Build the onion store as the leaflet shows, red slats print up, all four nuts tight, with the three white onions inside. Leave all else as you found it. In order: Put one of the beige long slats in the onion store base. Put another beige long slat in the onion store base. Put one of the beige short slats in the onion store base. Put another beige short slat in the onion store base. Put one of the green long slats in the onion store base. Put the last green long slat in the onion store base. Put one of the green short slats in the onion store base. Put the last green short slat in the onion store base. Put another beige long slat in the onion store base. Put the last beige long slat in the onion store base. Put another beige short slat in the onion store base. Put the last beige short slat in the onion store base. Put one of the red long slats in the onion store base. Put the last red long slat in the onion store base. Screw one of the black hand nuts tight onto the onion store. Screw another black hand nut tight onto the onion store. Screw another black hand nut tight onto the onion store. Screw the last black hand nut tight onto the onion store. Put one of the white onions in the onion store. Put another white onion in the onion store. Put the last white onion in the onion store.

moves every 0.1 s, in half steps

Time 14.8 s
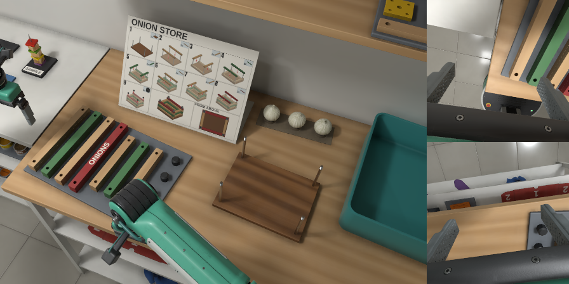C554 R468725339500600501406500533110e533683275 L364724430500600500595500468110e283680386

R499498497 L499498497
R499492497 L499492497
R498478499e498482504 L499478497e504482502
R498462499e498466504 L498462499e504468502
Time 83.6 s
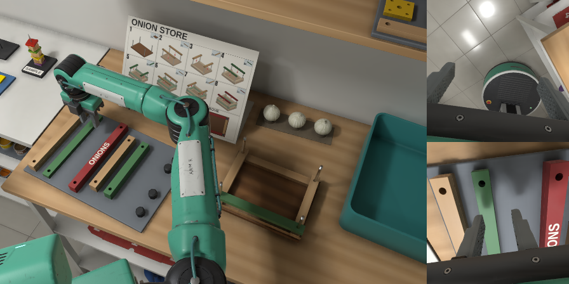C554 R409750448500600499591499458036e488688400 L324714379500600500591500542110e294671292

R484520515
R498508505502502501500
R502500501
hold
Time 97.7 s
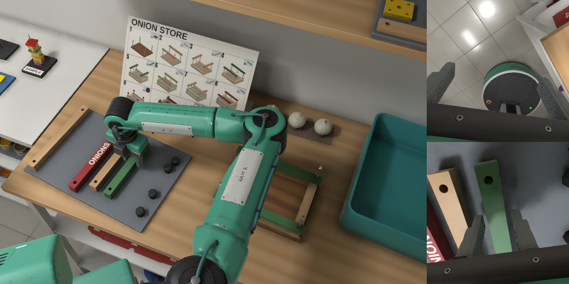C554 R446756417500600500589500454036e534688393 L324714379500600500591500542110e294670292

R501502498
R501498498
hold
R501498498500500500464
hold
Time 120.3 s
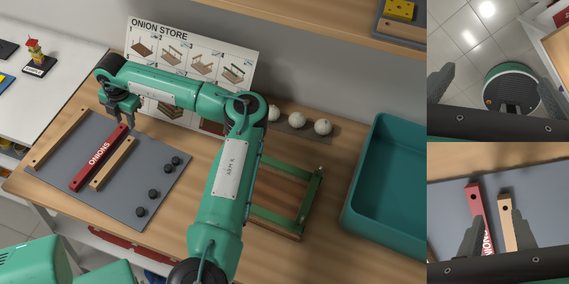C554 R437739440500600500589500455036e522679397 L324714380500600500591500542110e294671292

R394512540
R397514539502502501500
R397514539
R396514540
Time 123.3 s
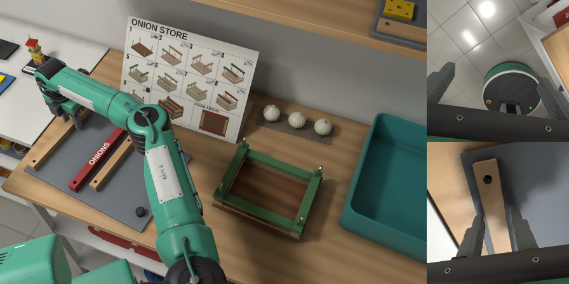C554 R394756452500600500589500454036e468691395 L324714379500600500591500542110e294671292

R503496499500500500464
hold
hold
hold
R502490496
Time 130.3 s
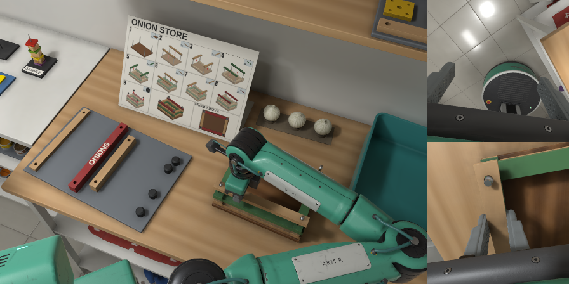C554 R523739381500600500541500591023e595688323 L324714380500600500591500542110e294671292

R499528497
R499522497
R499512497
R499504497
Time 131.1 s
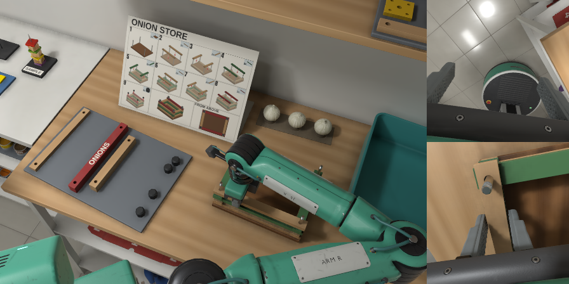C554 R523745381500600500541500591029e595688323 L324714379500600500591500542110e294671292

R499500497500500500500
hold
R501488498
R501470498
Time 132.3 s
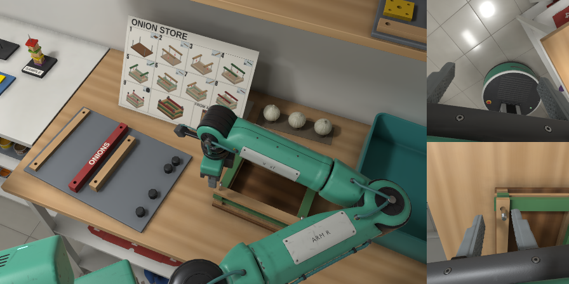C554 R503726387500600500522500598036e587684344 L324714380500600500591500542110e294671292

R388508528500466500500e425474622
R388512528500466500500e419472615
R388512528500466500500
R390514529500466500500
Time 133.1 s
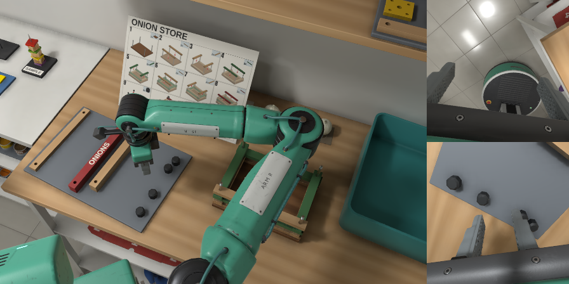C554 R456733399501600500473500596036e550678385 L324714380500600500591500542110e294671292

R391520532501466503500e393500557
R391522532501466503500
R391520532502466501500
R392520530500466500500
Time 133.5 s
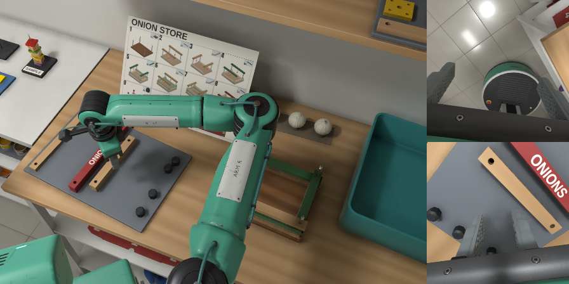C554 R433738406501600500450500587036e528679395 L324714379500600500591500542110e294671292

R392520530500468500500
R391520532501468503500
R391520532501466503500
R393520532501466503500
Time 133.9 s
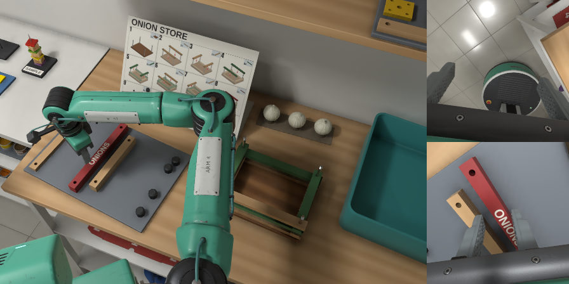C554 R410742413501600499431501572036e504682400 L324714379500600500591500542110e294671292

R393520532502466501500e385512500
R393522532502468501500e380512494
R397522532502468501500
R407524530501470503500
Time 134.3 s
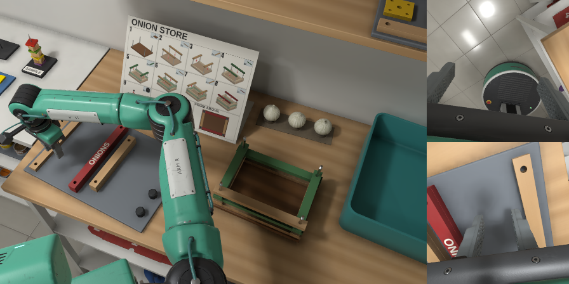C554 R387747419501600500416501554036e480684399 L324714379500600500591500542110e294671292

R427526524501476503500
R453528516502486501500
R478520510502492501500
R496508505
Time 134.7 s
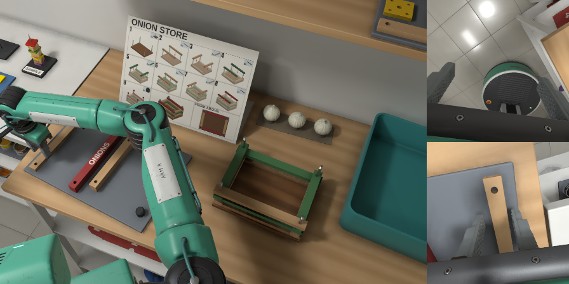C554 R378752422501600500411501546036e466688395 L323714379500600500591500542110e294671292

hold
hold
hold
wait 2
R506498501
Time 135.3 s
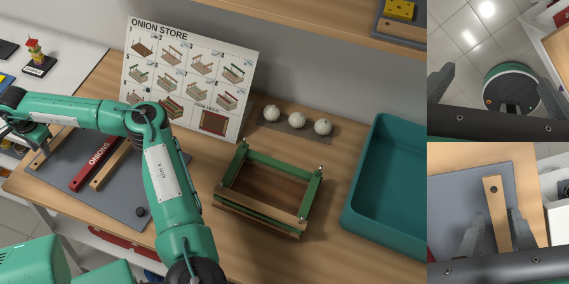C554 R378753422500600500411500545036e466688395 L324714379500600500591500542110e294671292

hold
hold
hold
R506506507
R511514514
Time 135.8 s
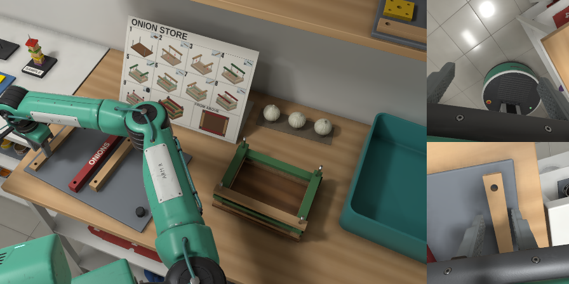C554 R379753423500600500411500545036e467688395 L324714379500600500591500542110e294671292

R513520519
R511522518
R508522510
R505520502
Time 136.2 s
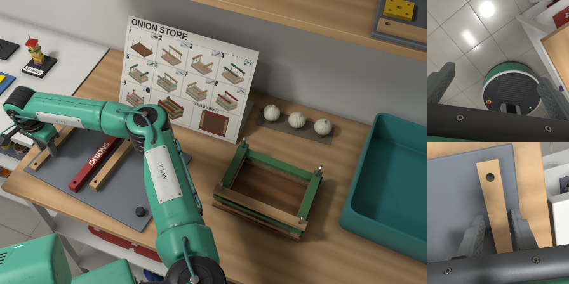C554 R380758427500600500411500545036e467691395 L324714379500600500591500542110e294671292

R503512499
hold
hold
hold
R503498497500502500464
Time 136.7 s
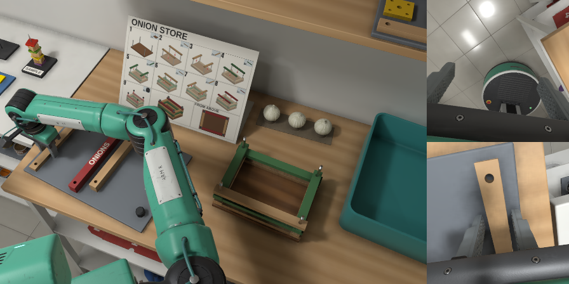C554 R381760427500600500411500545036e467692395 L324714379500600500591500542110e294671292

hold
R503498499
hold
R503488499
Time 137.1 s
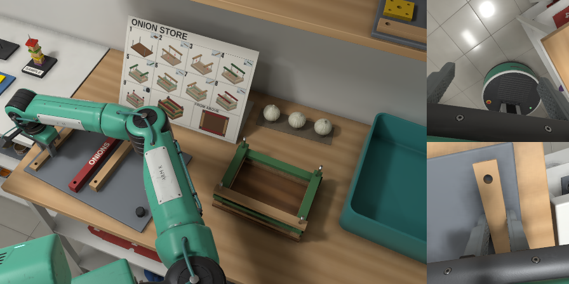C554 R381760427501600500411500546023e467692395 L324714379500600500591500542110e294671292

R503474499
R511454496499502502500
R526436492500506500500
R551432488500514500500
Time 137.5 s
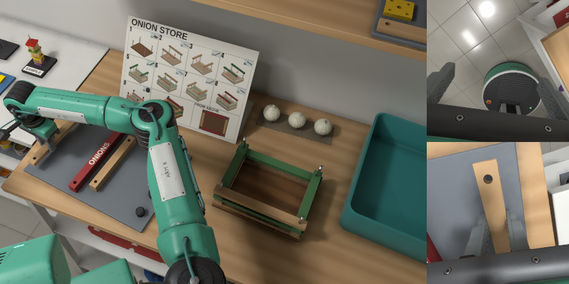C554 R384750426500600500413500549023e470688396 L324714379500600500591500542110e294671292

R577444480500522500500
R599458477500526500500
R606466474498528499500
R609468473497530501500
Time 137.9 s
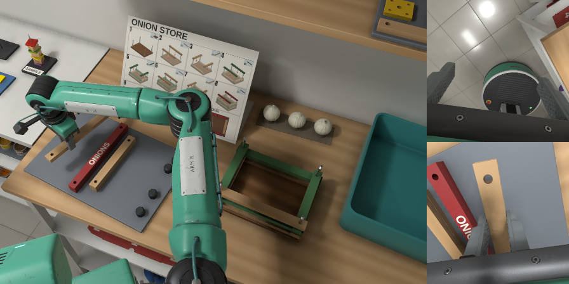C554 R400742422500600500422500562023e491682400 L324714379500600500591500542110e294671292

R609472473498532499500
R610472476498532499500
R610472476498530499500e601484487
R611474478498530499500e601484480
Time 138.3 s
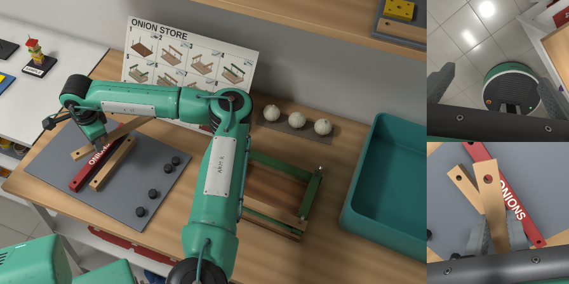C554 R423736417499600500438500578023e514679399 L324714379500600500591500542110e294671292

R613478479498532499500
R612478481498532499500
R613480483498532499500
R611480487498532499500
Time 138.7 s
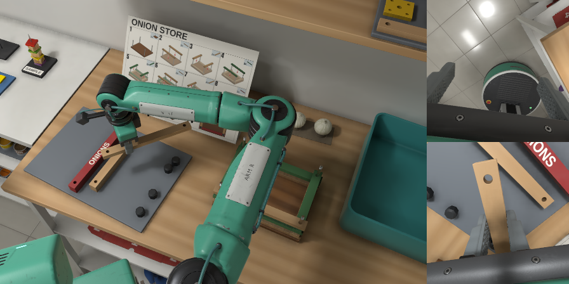C554 R446732413499600499457500590023e536678392 L324714379500600500591500542110e294671292

R612482490499532497500
R612484492499532497500
R612486492498532499500e586502442
R613488494498532499500e584502437
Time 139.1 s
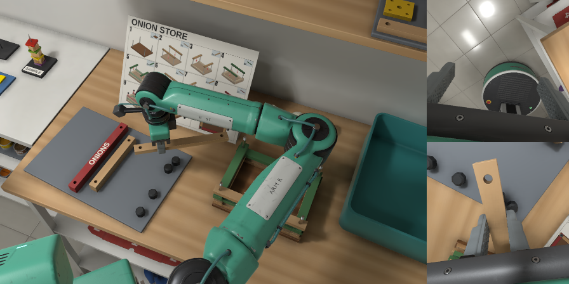C554 R472729412499600498482501598023e557678381 L324714380500600500591500542110e294671292

R612488496498532499500e576504436
R613490499499532497500
R611492502499530497500
R610494504499530497500
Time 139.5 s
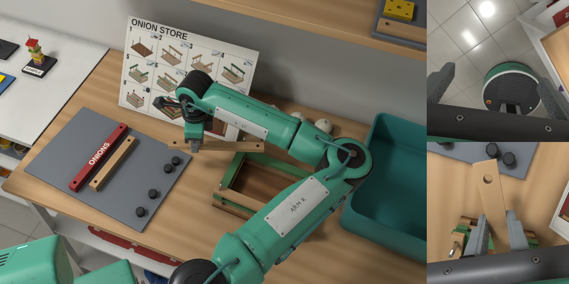C554 R496727412499600498504503600023e573680366 L324714379500600500591500542110e294671292

R612496505498532499500
R611496507498532499500
R609496506501530498500
R605498506499530497500
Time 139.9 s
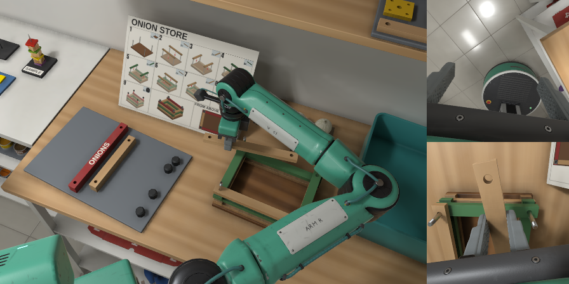C554 R519727414498600497527503596023e583683351 L324714380500600500591500542110e294671292

R596500506499528497500
R578500507499522497500
R554502503501516498500
R531502499
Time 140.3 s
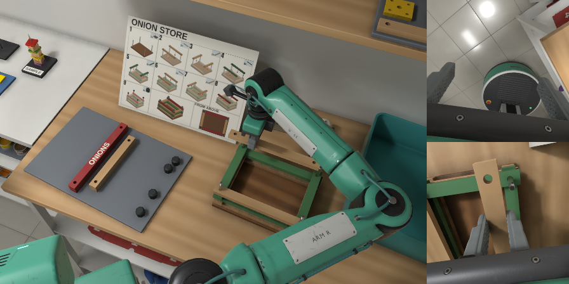C554 R534728415498600497541504591023e588685343 L324714380500600500591500542110e294671292

hold
hold
hold
R499498497500502500500
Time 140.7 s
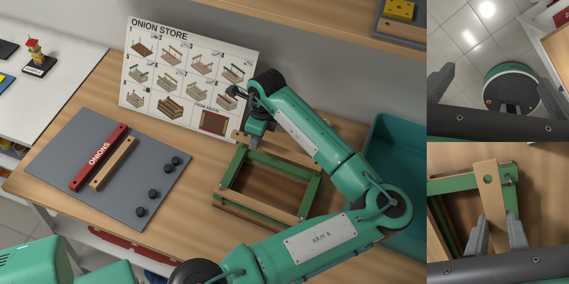C554 R535728415499600497541503591023e588685342 L324714380500600500591500542110e294671292

R501498498
R506498501
R513498506
R520500509
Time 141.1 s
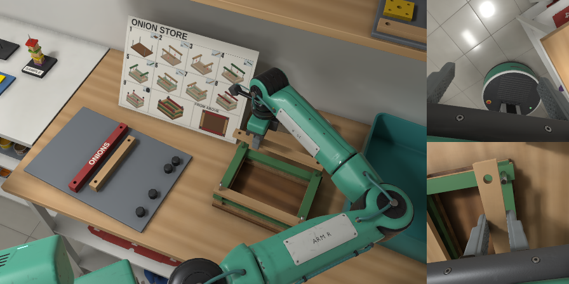C554 R537728416498600497542504591023e589685342 L324714380500600500591500542110e294671292

R524500511
R521500507
R514500504501500498500
R506502501
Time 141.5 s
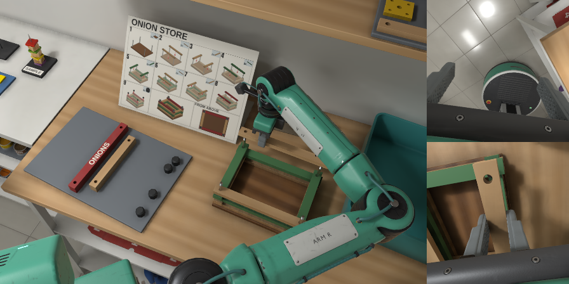C554 R540729418499600497542504591023e589685341 L324714380500600500591500542110e294671292

R500506500
R499512497
R499514497
R499514497497500497500
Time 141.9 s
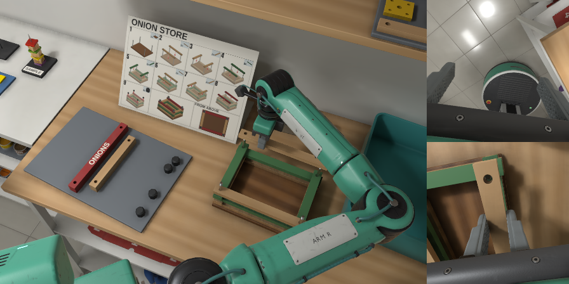C554 R541732418499600497542503591023e589685341 L324714380500600500591500542110e294671292

R498512499496500494500
R497516501
R500518500503500499500
R500518500508500502500
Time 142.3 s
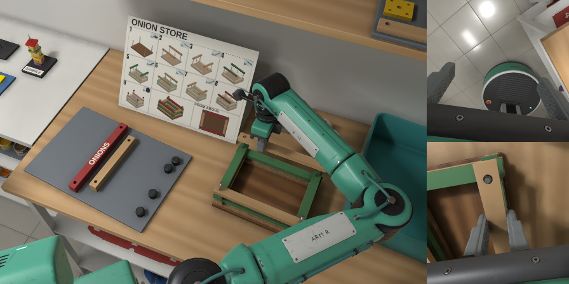C554 R541736418501600496542503591023e588685342 L324714379500600500591500542110e294671292

R501512498511500501500
R499504497508500502500
hold
hold
R499496497
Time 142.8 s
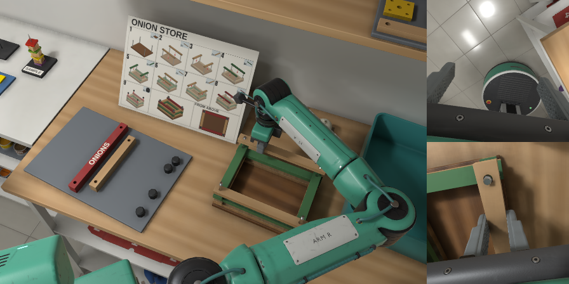C554 R541737418500600500542500591023e589685340 L324714380500600500591500542110e294671292

hold
hold
R497496497
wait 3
R497508497
R497518497
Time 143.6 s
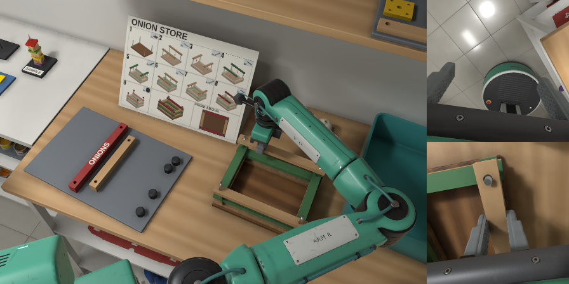C554 R540739418501600500542499591023e589685340 L324714380500600500591500542110e294671292

R497528497
R498530499
R498524499
R499512497
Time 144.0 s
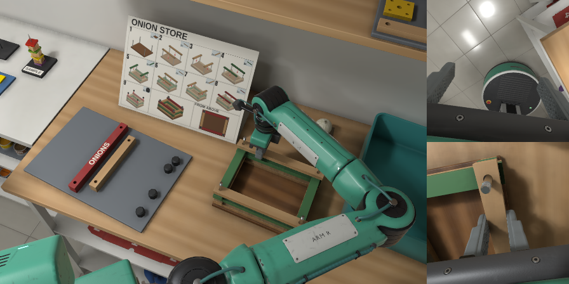C554 R540744418501600500542500591023e589685340 L324714380500600500591500542110e294671292

R497504497
hold
hold
R496500498500500500513
hold
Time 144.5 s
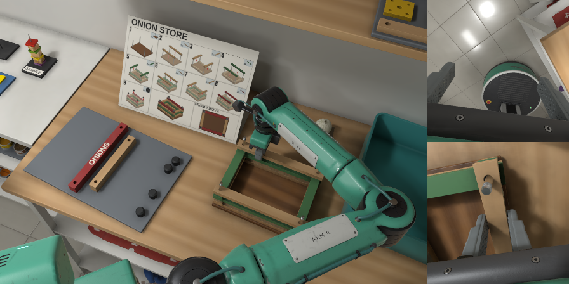C554 R540745418501600500542499591036e589685340 L324714379500600500591500542110e294671292

R499498497
hold
R502494496
R501480498
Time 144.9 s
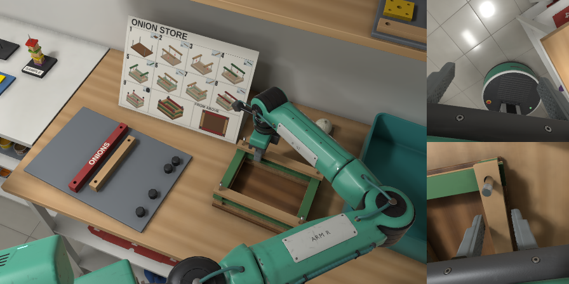C554 R540745418501600500542499591036e589685340 L324714380500600500591500542110e294671292

R499462497
R496438498
R495422498500502500500
R485426500500506500500
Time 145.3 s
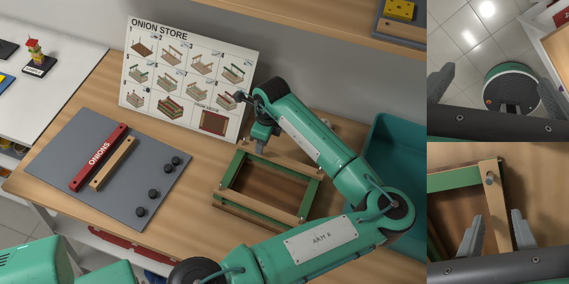C554 R540734418501600500542499591036e589685340 L324714380500600500591500542110e294671292

R471444500500512500500
R446466502501524498500
R424486503501534498500
R403500506500542500500
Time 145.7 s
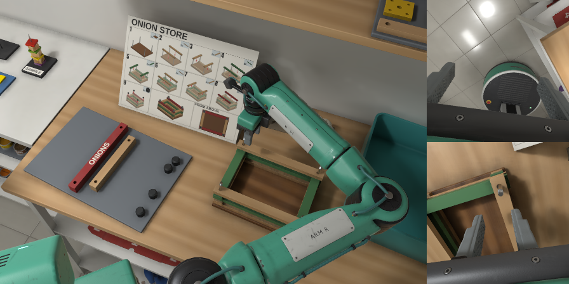C554 R532726419501600501553499585036e586684347 L324714379500600500591500542110e294671292

R394508506500548500500e460486569 Le502502501
R389514507502550501500e454482571
R389514507502550501500
R390520505500550500500
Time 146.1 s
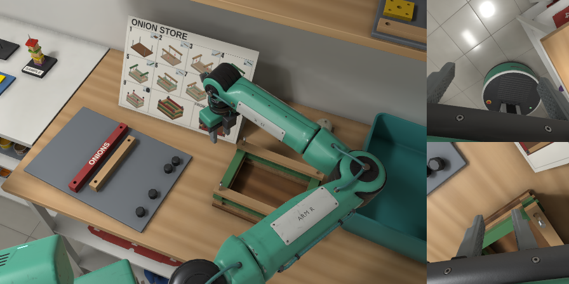C554 R507729421501600500581499559036e577681361 L324714380500600500591500542110e294671292

R391522507500550500500
R391522507502550501500
R392522506502550501500
R392522506502550501500e424494566
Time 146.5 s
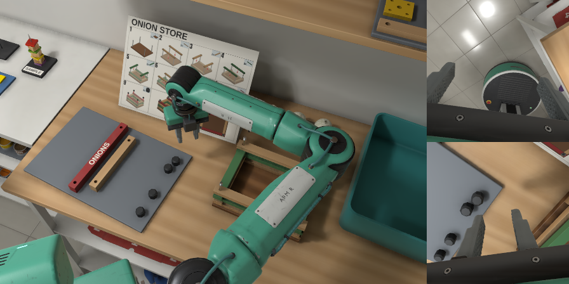C554 R484734423501600500596499526036e563681375 L324714380500600500591500542110e294671292

R391524507502550501500e418492564
R391524507502548501500
R391526507500548500500
R394524506500548500500
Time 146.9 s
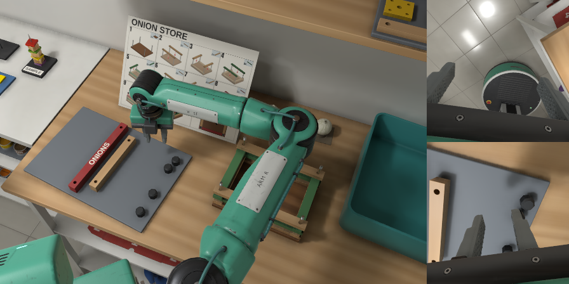C554 R464739425501600500600499496036e546680388 L324714380500600500591500542110e294671292

R396524505502548501500
R405526505502544501500
R417530504501538503500
R444530503501526503500
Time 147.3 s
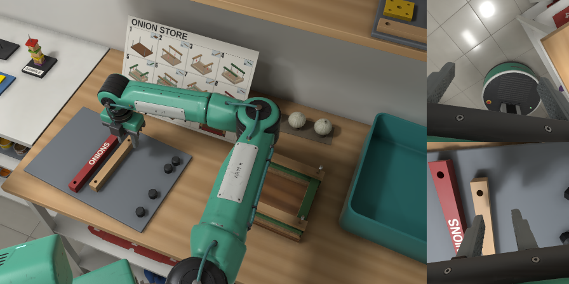C554 R441746426501600500592499461036e528683395 L324714379500600500591500542110e294671292

R468524503502516501500
R488514501
R496504498
hold
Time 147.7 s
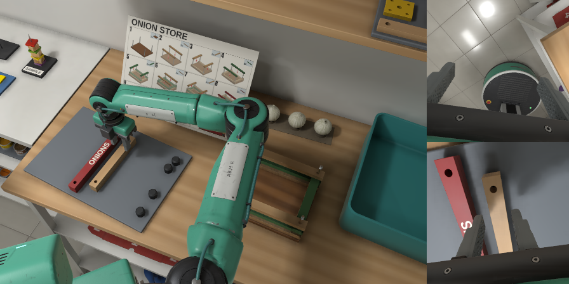C554 R437749427500600500589500454036e524684397 L324714379500600500591500542110e294671292

hold
hold
hold
R503498499
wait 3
R498504490
R493510481
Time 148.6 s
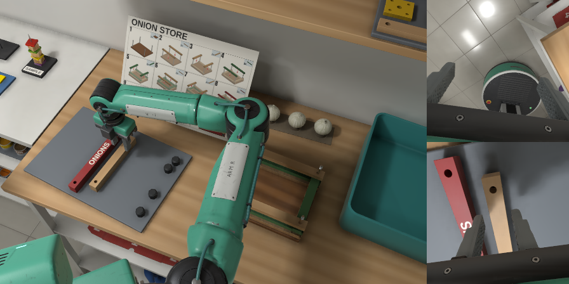C554 R437750427500600500589500454036e524684397 L324714379500600500591500542110e294671292

R490518478
R489522480
R495524487
R499520493e492502503
